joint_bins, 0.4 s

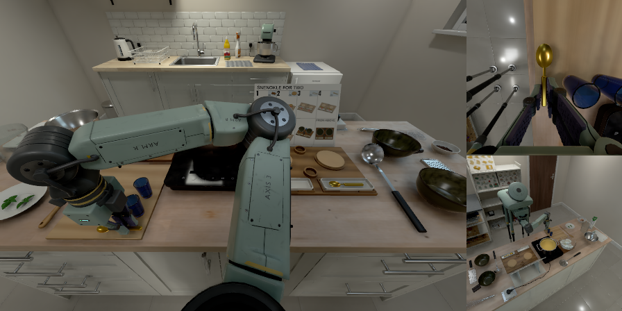R joints 18 110 -72 128 -67 93 25, 454 272 49, 8 0 -100, 100 -1 8, 9. Torso joints 618. Base. Head 0 40. Camera 241 0 457, 77 0 -64, 0 -100 0

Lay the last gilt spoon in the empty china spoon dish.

182 112 162 155 145 146 108 1 128 128 128 128 128 128
